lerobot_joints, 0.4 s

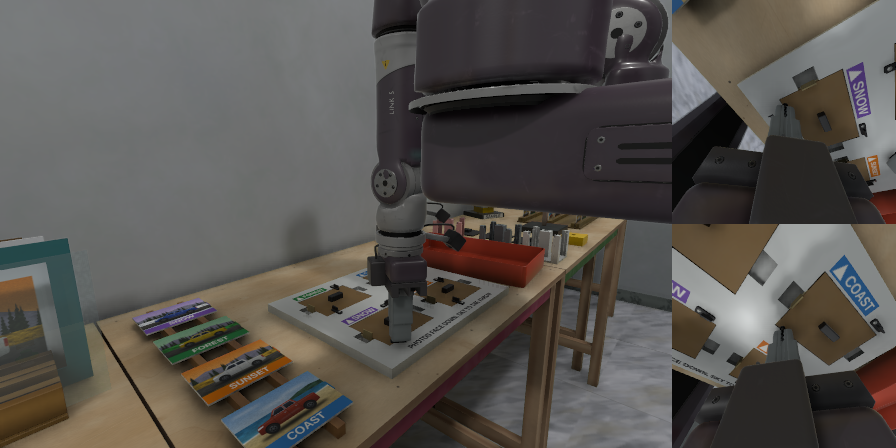R joints -15 53 27 101 1 0 -38, 368 -109 33, -1 0 -100, 79 -62 -1, 3. L joints -34 9 93 78 35 0 49, 232 74 33, -1 0 -100, 78 -63 -1, 2. Torso joints 766. Base. Camera -60 475 300, 71 -67 -20, -69 -72 -3
{"right_j1.pos": -14.5, "right_j2.pos": 52.9, "right_j3.pos": 27.2, "right_j4.pos": 100.9, "right_j5.pos": 0.8, "right_j6.pos": -0.5, "right_j7.pos": -38.3, "right_grip.pos": 3, "left_j1.pos": -33.7, "left_j2.pos": 9.3, "left_j3.pos": 93.2, "left_j4.pos": 77.6, "left_j5.pos": 35.4, "left_j6.pos": 0.3, "left_j7.pos": 49.5, "left_grip.pos": 3, "t1.pos": 766.0, "forward.pos": 0.0, "left.pos": 0.0, "turn_left.pos": 0.0}

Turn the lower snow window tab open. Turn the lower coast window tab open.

{"right_j1.pos": -14.7, "right_j2.pos": 50.7, "right_j3.pos": 31.4, "right_j4.pos": 98.2, "right_j5.pos": -18.4, "right_j6.pos": 0.0, "right_j7.pos": -56.8, "right_grip.pos": 0, "left_j1.pos": -33.8, "left_j2.pos": 10.3, "left_j3.pos": 92.1, "left_j4.pos": 78.1, "left_j5.pos": 54.6, "left_j6.pos": 0.2, "left_j7.pos": 68.3, "left_grip.pos": 0, "t1.pos": 765.7, "forward.pos": -0.1, "left.pos": 0.0, "turn_left.pos": 0.0}
